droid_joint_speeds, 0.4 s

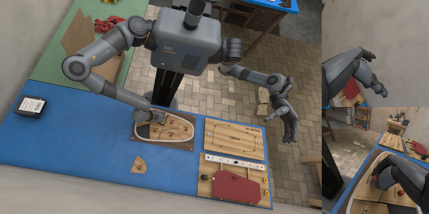R joints 77 57 -113 127 106 -20 -24, 286 -35 61, -39 1 -92, 3 100 0, 9, tips 17 33 123, 25 60 124, 6 58 124, -13 41 60. L joints -27 20 60 136 -102 52 -117, 394 427 460, 85 -52 -11, -52 -85 2, 96, tips 17 13 122, 29 -106 123, 6 -107 125, -18 -107 121. Torso joints 770. Base. Camera 625 -86 992, -39 6 -92, -16 98 13

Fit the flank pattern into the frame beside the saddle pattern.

[-0.02, -0.03, 0.00, -0.03, -0.01, 0.00, 0.00, 1.00, 0.000, 0.000, 0.000, 0.000, 0.000, 0.000, 0.000, 0.000, 0.000, 0.000, 0.000, 0.000, 0.01, 0.01, -0.01, -0.01, -0.01, 0.00, 0.00, 0.00, 0.000, 0.000, 0.000, 0.000, 0.000, 0.000, 0.000, 0.000, 0.000, 0.000, 0.000, 0.000, 0.000, 0.000, 0.000, 0.000]
